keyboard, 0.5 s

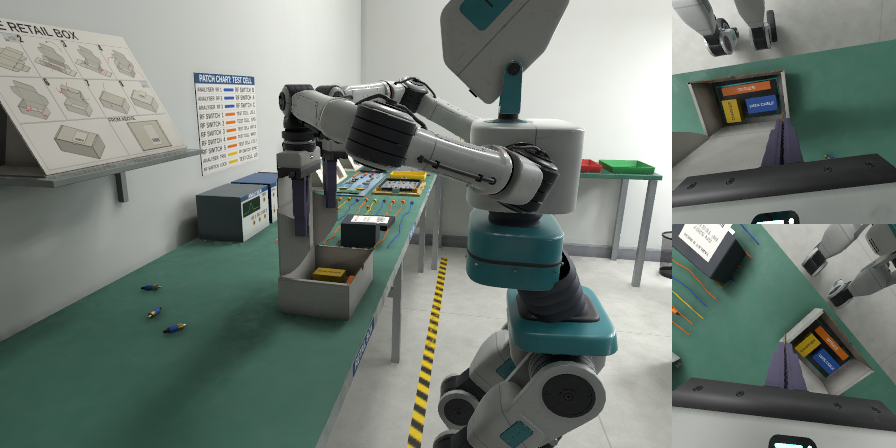R -18 271 1195, 0 100 0, 38 0 -93, 2. L -73 272 953, 0 100 0, -26 0 -97, 2. Base. Camera 461, 0 26 96, 100 1 0

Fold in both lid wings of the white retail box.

R> d2 s26 e30 x2 L> a7 w39 q47 x2
